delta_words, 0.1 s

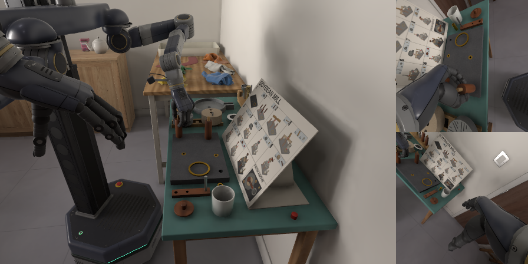R -191 206 318, 0 100 0, 94 0 34, 96, tips 15 -12 123, 21 106 124, 4 106 125, -13 107 122, -28 104 102. L -84 458 863, -17 96 21, -62 -27 74, 23, tips 16 -29 124, 24 -66 125, 6 -68 125, -10 -40 60, -21 -40 54. Base. Camera 1301, 0 51 86, 100 1 0

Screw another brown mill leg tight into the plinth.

R right 0 tipaway 0 L up 1 cw 24 tipleft 1 close 15t503463483i497519494m500521491r500499497l500499498 B500500500
